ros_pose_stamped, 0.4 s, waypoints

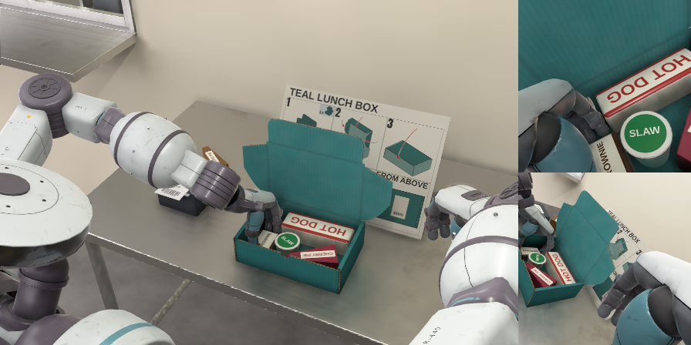R 639 -495 263, 12 13 -98, 67 72 17, 40, tips 22 28 153, 30 88 155, 6 88 155. L 685 -71 34, -4 -15 -99, -99 -12 5, 74, tips 22 -10 154, 30 -104 155, 6 -105 154. Base. Camera -163 -670 1023, 65 46 -61, 55 -83 -5
right_pose: {position: {x: 0.6391, y: -0.4952, z: 0.2628}, orientation: {x: 0.364, y: 0.927, z: 0.081, w: 0.032}}
right_gripper: {position: 0.0397}
right_thumb: {thumb_x: 0.0216, thumb_y: 0.0281, thumb_z: 0.1532}
right_index: {index_x: 0.0298, index_y: 0.0883, index_z: 0.1549}
right_middle: {middle_x: 0.0056, middle_y: 0.0881, middle_z: 0.1546}
left_pose: {position: {x: 0.6846, y: -0.0705, z: 0.0338}, orientation: {x: 0.746, y: -0.662, z: 0.035, w: 0.067}}
left_gripper: {position: 0.0739}
left_thumb: {thumb_x: 0.0215, thumb_y: -0.0101, thumb_z: 0.1536}
left_index: {index_x: 0.0298, index_y: -0.1042, index_z: 0.1547}
left_middle: {middle_x: 0.0060, middle_y: -0.1046, middle_z: 0.1544}
base: {forward: 0.0000, left: 0.0000, turn_left: 0.000}

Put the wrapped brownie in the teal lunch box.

right_pose: {position: {x: 0.6387, y: -0.4951, z: 0.2630}, orientation: {x: 0.364, y: 0.927, z: 0.081, w: 0.032}}
right_gripper: {position: 0.0400}
right_thumb: {thumb_x: 0.0216, thumb_y: 0.0286, thumb_z: 0.1531}
right_index: {index_x: 0.0297, index_y: 0.0883, index_z: 0.1549}
right_middle: {middle_x: 0.0056, middle_y: 0.0884, middle_z: 0.1551}
left_pose: {position: {x: 0.6850, y: -0.0707, z: 0.0963}, orientation: {x: 0.746, y: -0.662, z: 0.035, w: 0.067}}
left_gripper: {position: 0.0756}
left_thumb: {thumb_x: 0.0214, thumb_y: -0.0091, thumb_z: 0.1528}
left_index: {index_x: 0.0298, index_y: -0.1045, index_z: 0.1547}
left_middle: {middle_x: 0.0060, middle_y: -0.1042, middle_z: 0.1544}
